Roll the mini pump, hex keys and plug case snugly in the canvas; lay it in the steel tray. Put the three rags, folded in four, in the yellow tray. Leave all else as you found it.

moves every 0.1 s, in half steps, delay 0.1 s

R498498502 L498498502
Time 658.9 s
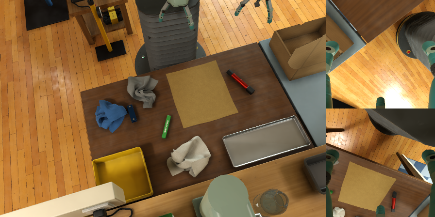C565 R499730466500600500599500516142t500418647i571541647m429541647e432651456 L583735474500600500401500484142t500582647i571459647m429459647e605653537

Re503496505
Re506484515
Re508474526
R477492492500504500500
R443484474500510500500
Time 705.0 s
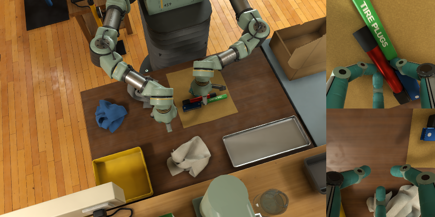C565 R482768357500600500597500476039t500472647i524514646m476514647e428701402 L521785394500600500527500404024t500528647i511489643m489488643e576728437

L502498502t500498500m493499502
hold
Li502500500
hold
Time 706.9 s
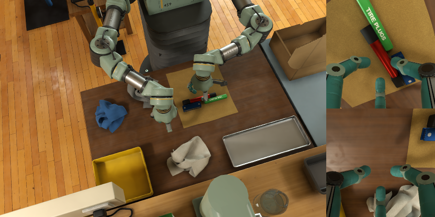C565 R482769357500600500597500476039t500472647i524514646m476514647e428701402 L521775394500600500527500404040t500528646i524486647m476486646e577720436

R512500504500514500500t500503500i497498500m503498500 L521496495500486500500t500496500i497502500m502502500
R521502508500528500500t500504499i496498499m505497499 L538496488500472500500t500496499i495503498m505503498
R531504509500538500500t500503500i498499500m502498500 L556494481500460500500t500498500i498502500m502502500
R537506510500544502500t500504499i496497499m505497498 L562494478500456500500t500496499i495503498m505503498
R537506510500544502500t500508497i490494496m510494495 L565494476498454500500t500491497i490506496m510506496
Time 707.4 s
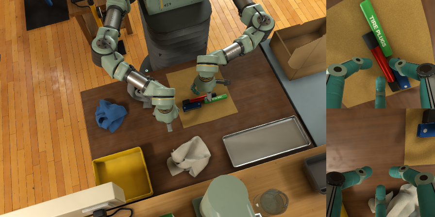C565 R484769357500600500594500466032t500476646i521512646m479512646e430700402 L525774392500600500537500407032t500525646i521488646m480488646e579719437

R535506508500546500500t500499501i500500501m499501501 L567494477498454500500t500499500i498501500m502501500
R535506508500546500500t500497501m496502502 L564494478498454500500t500503501i504498502m496498502
R535506510500546500500 L566494479500454500500
R537506510500546500500 L564494478500454500500t500503501
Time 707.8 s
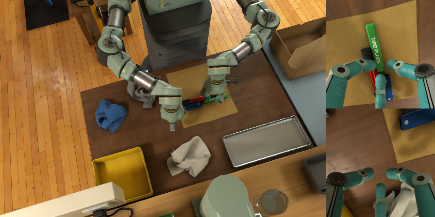C565 R490771358500600500583500444027t500477646i518511646m481511646e435700402 L535774388500600500558500419025t500522645i517490645m483490645e584717439

R535506510500546500500 L563494476500454500500
R536510512500544500500 L553500476500456500500
R538514513498542500500 L538506476500458500500
R542518515498540500500 L528512476500458500500
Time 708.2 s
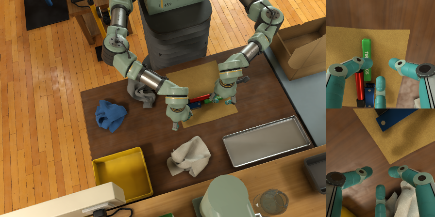C565 R495772359500600500567500426032t500476646i520512647m479512647e440699402 L544774384500600500576500435032t500524646i521488646m479488646e587716441

R542520515500540500500 L524514476498458500500
R542520515500540500500 L522516475498458500500
R542520515500542500500 L522516475498460500500
R542520515500542500500e550506506 L522516475500460500500
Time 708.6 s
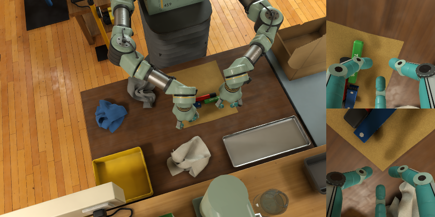C565 R502775361500600500550500413032t500476646i521512647m479512647e446700402 L549776380500600500589500454033t500525646i521488646m479488646e586716440

R540518515500538500500 L520516477500462500500
R529512511500528500500 L515510484500472500500
R517506507
L502500498
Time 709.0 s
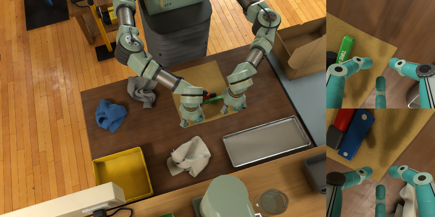C565 R508779363499600500531500405032t500476646i521512647m479512647e453700403 L552779376500600501596500473033t500525646i521488646m479488646e584717439

hold
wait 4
R499496504
L497496504
hold
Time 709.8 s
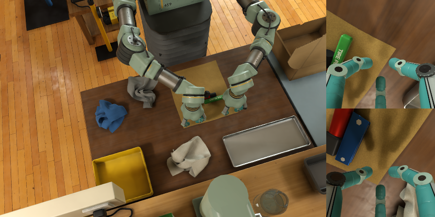C565 R509779363499600500528500404032t500476646i521512647m479512647e454700403 L552779375500600500597500475033t500525646i521488646m479488646e584717439

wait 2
R500508502 L500508502
R500518502 L499518504
R499528504 L499528504
R499530504 L497530504
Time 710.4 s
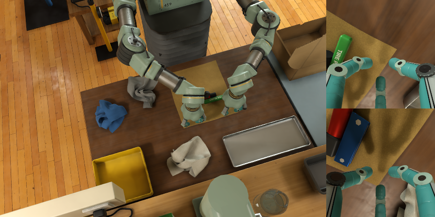C565 R509781363500600500528501404032t500476646i521512647m479512647e454701403 L552781376500600500597500475033t500525646i521488646m479488646e583718439

R499526504 L499524504
R500518502 L497518504
R500512502 L499512504
R500508502 L499508504
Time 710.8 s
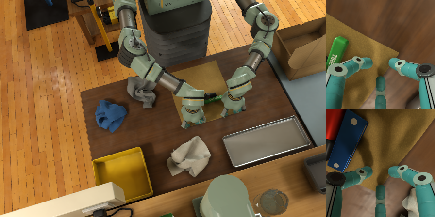C565 R509785363499600500528501404032t500476646i521512647m479512647e454704403 L552785376500600500597500475033t500525646i521488646m479488646e583721439

L500504502
hold
Ri501500500
hold
Rm500501500 Li500499500
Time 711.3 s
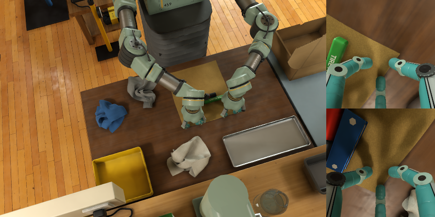C565 R510786363500600500528500404032t500476646i520512646m479512646e455704402 L552786376500600500597500475032t500524646i521488646m479488646e583722439

Ri502501500
Rt500504500i497498500m503499500 Lt500497501i497501501m503501501
R497502506m504498500 L499502506t500496500i496502500m503502500
R497502508t500504500 L499502508t500496500m504502500
R496502510t500505500i496498500m504498500 L498504510t500495500i495503500m504503500
R494502511t500505500i496498500m503498500 L500504512t500495500m504503500
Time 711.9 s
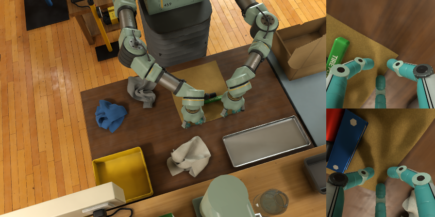C565 R510786364500600500528500404025t500479646i519511646m482510646e454704402 L552785376499600500597501475026t500520646i518490646m481489647e583722439

R494502511t500505500i496498500m503498500 L500502512t500495500i496502500m504503500
R494502511t500505500i495497500m504498500 L500504512t500495500i495503500m501501500
R494502511t500505500i499500500m504498500 L500504512t500495500i495502500
R492502511t500505500m504498500 L500504512t500495500i495503500
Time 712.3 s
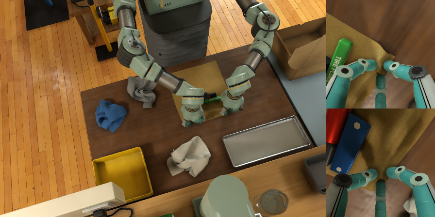C565 R510786365500600500528500404017t500486647i517510647m486508646e453704402 L551785377499600500597501475017t500514647i513492647m482490647e584722440

R492502511t500505500m504498500 L500504512t500495500i495503500
R492502511t500505500m504498500 L500504512t500495500i495503500
R492502509t500505500m504497500 L500504512t500495500i495503500
R494502509t500505500m504497500 L500504512t500495500i495503500
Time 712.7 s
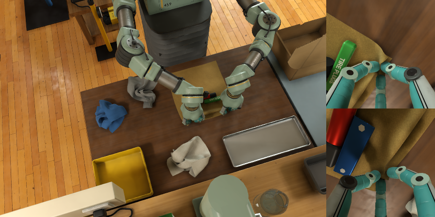C565 R509786366500600500528500404011t500492647i518511647m491506647e452703402 L551785378499600500597501475010t500509647i508495647m482490647e585722440

R495502507t500505500m504497500 Li499501499
R495502507500500500500t500506500m503498500 Lt500490494i488508492m512507494
Rt500505498i495497498m506495497 Lt500481488i477514483m522513487
R497504504t500514492i483490492m517488489 Lt500476484i470519475m528516481
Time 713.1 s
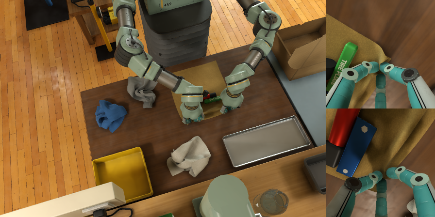C565 R509785367500600500528500404008t500495648i517510647m492507648e452702402 L551785379500600500597500475004t500507647i508494647m488493645e586721441

Rt500522485i474484483m527482479 Lt500477485i471519476m520511486
Rt500524484i474485482m529480476
Rt500521485i482489486
hold
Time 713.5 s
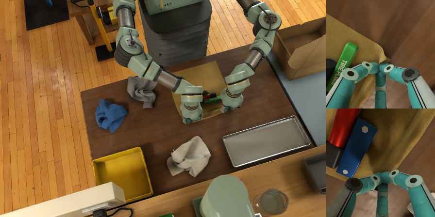C565 R509786367500600500528500404000t500499646i506504642m497507646e451703402 L551785379500600500597500475000t500506647i507494647m493496642e586721441

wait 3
R497494504 L499496504
R497488506 L499488506
R495480505 L499482508
R497474508 L499474508
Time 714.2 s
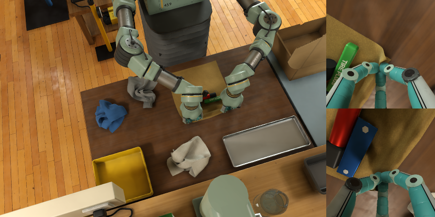C565 R508785367500600500528500404000t500498646i507504642m497507646e451702402 L551785379500600500597500475000t500506647i507493647m493496642e586721441

R497472508 L497472508
R497472508 L497474508
L499480506
hold
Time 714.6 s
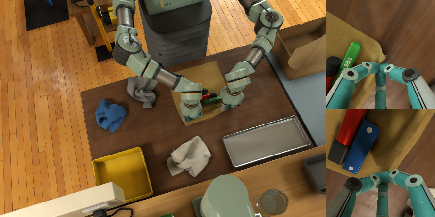C565 R508782368500600500528500404000t500498646i507504642m497507646e450700402 L551782380500600500597500475000t500506647i507493647m493496642e587719441

R499494504
L500496502
Rt500515490i488494493m518485485
Rt500508494i496498498m511490492
Rt500501498i504503502m502495498
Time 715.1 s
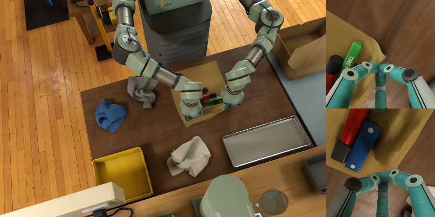C565 R508781368500600500528500404000t500497646i507504642m497507646e450699403 L551781380500600500597500475000t500506647i507493647m493496642e587718441

Rt500501498i505504502m501496498
hold
Rt500502498i502502501
hold
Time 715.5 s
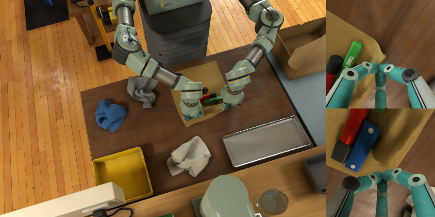C565 R508781368500600500528500404001t500495646i511507644m495506646e450699403 L551781380500600500597500475000t500506647i507493647m493496642e587718441

Rt500497501i504502503m498499501
Rt500499501i501501503m500498501
Ri500500502
Ri497498500
Ri495497499
hold
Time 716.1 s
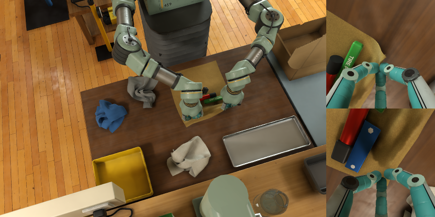C565 R508781368500600500528500404004t500493647i512507647m494505648e450699403 L551781380500600500597500475000t500506647i507493647m493496642e587718441

Rt500499499i496498500
Ri497498500m502498499
Ri496498500
Rt500499500i496497500
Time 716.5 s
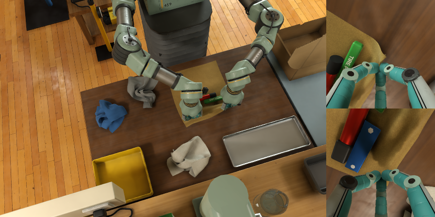C565 R508781368500600500528500404001t500491646i509505647m494505648e450699403 L551781380500600500597500475000t500506647i507493647m493496642e587718441

Rt500499500i495497500
Rt500507496i490495494m511494493
Rt500516491i480490485m521488484
Rt500522486i473486476m529484475
Rt500515491i481490485m522489484
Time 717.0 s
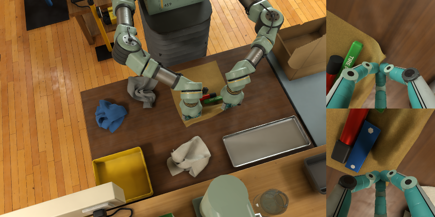C565 R508781368500600500528500404000t500492645i506503646m495503647e450699403 L551781380500600500597500475000t500506647i507493647m493496642e587718441

Rt500508496i489494492m513493492
Rt500501500i498499498m504498498
Rt500500499i499499498m503498498
Rt500500499
Rt500501499
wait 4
Rt500502499
Ri496499499
hold
hold
Rt500501501i497499500m501500500
hold
Rt500502501i497499500m501500500
Rt500504500
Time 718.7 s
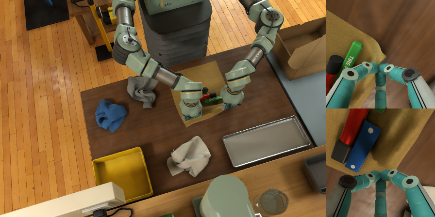C565 R508781368500600500528500404000t500491647i507503647m494504647e450699403 L551781380500600500597500475000t500506647i507493647m493496642e587718441

Rt500503498i495497497m505497497
Rt500503498i494497497m506497497
Rt500503498
Ri494497497m506497497
hold
hold
hold
hold
Rt500504498
hold
hold
hold
hold
Ri495497497
Rm505497497
hold
hold
hold
hold
hold
hold
hold
hold
hold
hold
hold
hold
hold
hold
hold
hold
hold
hold
hold
hold
hold
hold
hold
hold
Rm504497497
Ri496497497
hold
hold
hold
hold
hold
hold
hold
hold
hold
hold
hold
hold
hold
hold
hold
hold
hold
hold
hold
hold
hold
hold
hold
hold
hold
Rm505497497
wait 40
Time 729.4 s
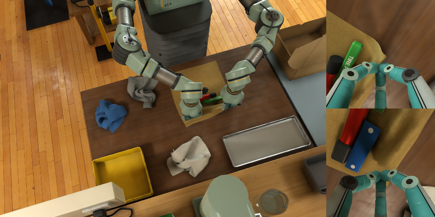C565 R508781368500600500528500404000t500492646i507503647m494504647e450699403 L551781380500600500597500475000t500506647i507493647m493496642e587718441

hold
Rm505496497
hold
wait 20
Rm505497497
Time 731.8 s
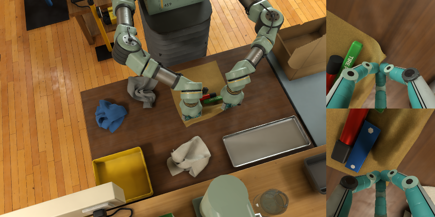C565 R508781368500600500528500404000t500492646i507503647m494504647e450699403 L551781380500600500597500475000t500506647i507493647m493496642e587718441

hold
hold
hold
hold
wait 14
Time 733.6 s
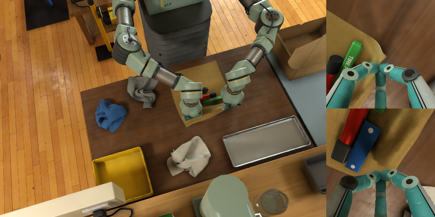C565 R508781368500600500528500404000t500492646i507503647m494504647e450699403 L551781380500600500597500475000t500506647i507493647m493496642e587718441

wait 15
R500498500500502500500
R502498498500504500500t500497500i501500499m498500499
R505500497500506500500t500486500i512506500m487507500
R505500497500506500500t500483500i519510500m480511500
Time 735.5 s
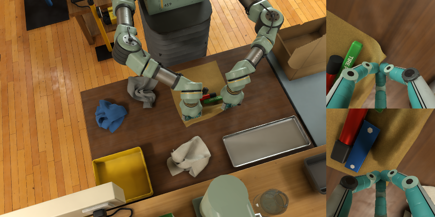C565 R508781368500600500527500404000t500492646i507503647m494504647e450699403 L551781380500600500597500475000t500506647i507493647m493496642e587718441

R505500495500506500500t500482500i518510500
R505500497500506500500
R505500497500506500500i505504500
R505500497498508500500
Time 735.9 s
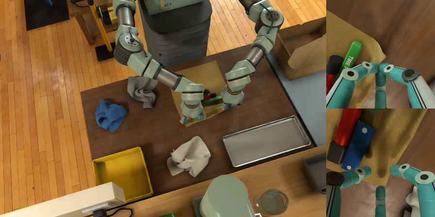C565 R509781367500600500524500403040t500472646i525513646m475514647e452700403 L551781380500600500597500475000t500506647i507493647m493496642e587718441

R503500494i500501500
R503500496500508500500
R503500496500506500500i499500500m501500500
R505500497500506500500
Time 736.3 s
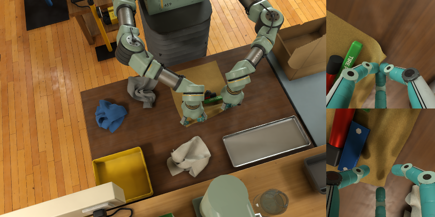C565 R510782366500600500520500402044t500470646i526515646m474515647e453700403 L551781380500600500597500475000t500506647i507493647m493496642e587718441

R505500497500506500500
R505500497500506500500
hold
hold
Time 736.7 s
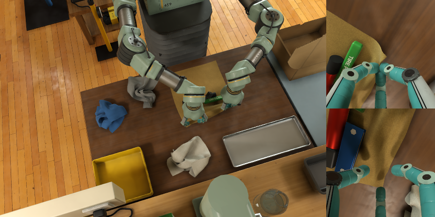C565 R511782365500600500517500401043t500470646i526514646m475515647e454701403 L551781380500600500597500475000t500506647i507493647m493496642e587718441

hold
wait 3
R500508502
R500518502
R500520502
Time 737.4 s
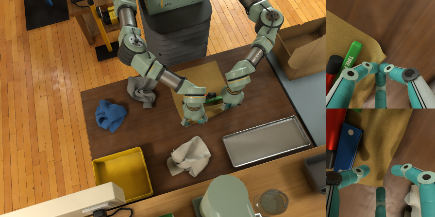C565 R511782365500600500516500401043t500470646i526514646m475515647e455701403 L551781380500600500597500475000t500506647i507493647m493496642e587718441

R500516502
R498510502
R497508504
hold
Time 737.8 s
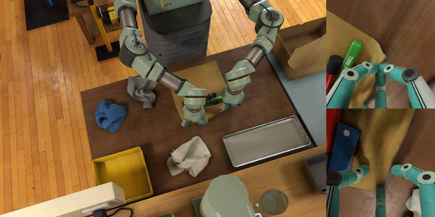C565 R511786365500600500516500401043t500470646i526514646m475515647e455704403 L551781380500600500597500475000t500506647i507493647m493496642e587718441

hold
Rm499500500
hold
hold
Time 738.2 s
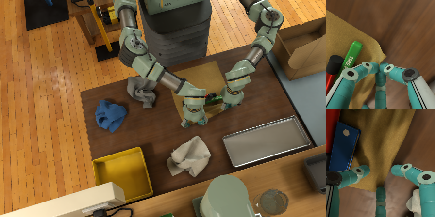C565 R511786365500600500516500401042t500471646i526514646m475515646e455704403 L551781380500600500597500475000t500506647i507493647m493496642e587718441

Rm499500501
hold
hold
hold
Rt500499501
Rm498499501
hold
Rm498499501
hold
hold
hold
Rm498500501
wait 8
Rt500499500
hold
Rm498501501
Rt500500501m499500501
Rt500505500i496498500m504498500
R497504508
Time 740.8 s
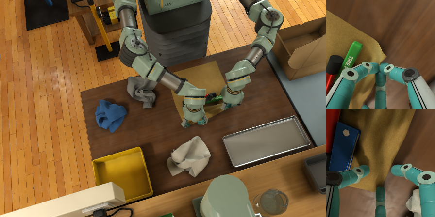C565 R511786365500600500516500401042t500471647i526514646m475515647e455704403 L551781380500600500597500475000t500506647i507493647m493496642e587718441

R497504508t500506500m504497500
R496504510t500505500i496498500m504498500
R496504510t500505500i496498500m504498500
R496504512t500505500m504498500
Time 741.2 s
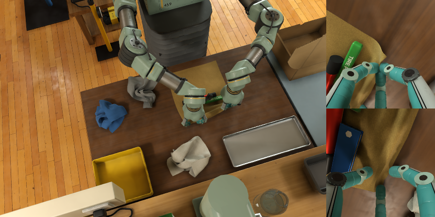C565 R511786366500600500516500401031t500477647i521512646m480512646e455703403 L551781380500600500597500475000t500506647i507493647m493496642e587718441

R496504512t500505500i496498500m503498500
R496504510t500505500i496498500m503498500
R496504510t500505500i496498500m503498500
R496504510t500505500i496498500m503498500
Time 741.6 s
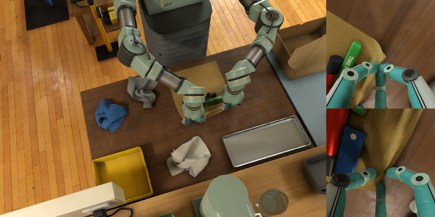C565 R511786367500600500516500401021t500483646i517510646m484510646e454703403 L551781380500600500597500475000t500506647i507493647m493496642e587718441

R496504510t500504500i496498500
R496504510t500504500i496498500m503498500
R496504512t500504500i496497500
R496504512t500504501i496497500m503498501
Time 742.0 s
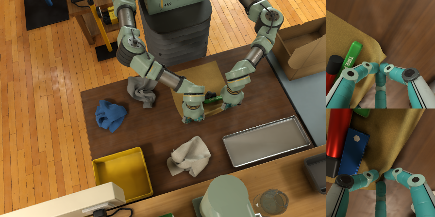C565 R510786368500600500516500401011t500488646i512508646m487508646e453702402 L551781380500600500597500475000t500506647i507493647m493496642e587718441

R496504512t500504500i496497500e504500501
R496504512t500504500i496497500m503498500
R496504510t500505500i495497500m504497500
Ri495497500
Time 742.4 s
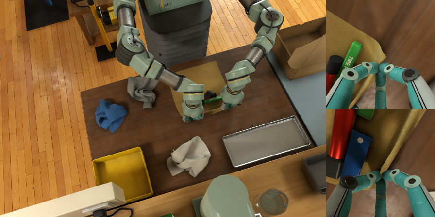C565 R510786369500600500516500401004t500492647i509506647m490506646e453701403 L551781380500600500597500475000t500506647i507493647m493496642e587718441

Rt500505500i499498499m504497500
Rt500501499m505496499
Rm506496499
Rt500508495i490492494m509494494
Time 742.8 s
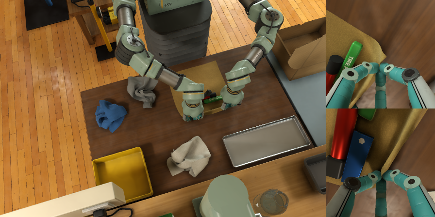C565 R510785370500600500516500401003t500493648i509507648m491506648e453700403 L551781380500600500597500475000t500506647i507493647m493496642e587718441

Rt500518491i479487487m518488487
Rt500525485i471482478m526484478
Rt500525484i471481476m527482477
hold
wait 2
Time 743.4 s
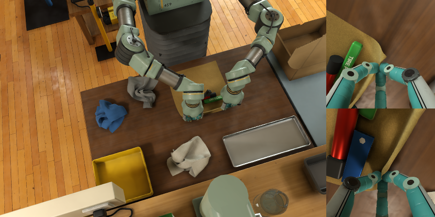C565 R510786370500600500516500401000t500494647i506507647m495507647e453700403 L551781380500600500597500475000t500506647i507493647m493496642e587718441

hold
hold
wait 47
R497498508500496500500 L499496506
R496490510500494500500 L497494508
